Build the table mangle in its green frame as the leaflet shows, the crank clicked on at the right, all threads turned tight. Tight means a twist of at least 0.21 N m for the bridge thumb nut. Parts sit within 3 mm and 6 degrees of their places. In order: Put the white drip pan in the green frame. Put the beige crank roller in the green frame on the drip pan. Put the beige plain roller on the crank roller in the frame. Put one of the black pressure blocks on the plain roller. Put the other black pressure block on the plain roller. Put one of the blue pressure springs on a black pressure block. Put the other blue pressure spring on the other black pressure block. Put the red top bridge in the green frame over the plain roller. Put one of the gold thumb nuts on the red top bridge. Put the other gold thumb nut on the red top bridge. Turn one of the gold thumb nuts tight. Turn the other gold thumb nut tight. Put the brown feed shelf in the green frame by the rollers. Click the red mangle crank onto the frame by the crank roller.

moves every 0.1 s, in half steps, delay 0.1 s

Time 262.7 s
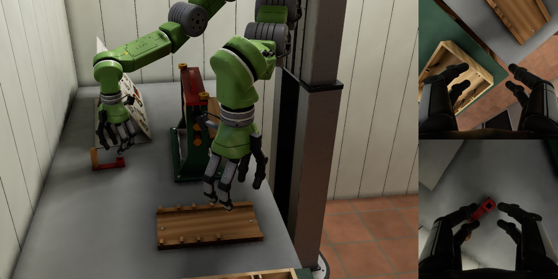C529 R428672552500600500585500448034t518475646i518524646m482525646r482475646e483588602 L511626428500600500565500576070t519543646i518457646m482457646r482543646e532578501

R504548502
R504544502500500500500
R504536502
R502526503
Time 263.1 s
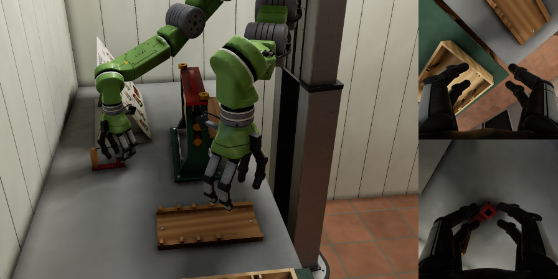C529 R428683552500600500585500448034t518475646i518524646m482525646r482475646e481589599 L511626428500600500565500576070t519543646i518457646m482457646r482543646e532578501

R502514503
hold
hold
Rr500499501
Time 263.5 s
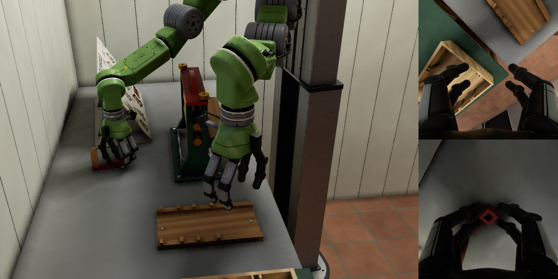C529 R428685552500600500585500448034t518475646i518524646m482525646r482476646e480589598 L511626428500600500565500576070t519543646i518457646m482457646r482543646e532578501

Rt500502500i500498500m500498500r500501501
Rt500504500i500496500m500496500r500504500
Rt500504500m500496500
Rt500504500i500496500m500496500r500504500
Rt500504500i500496500m500496500
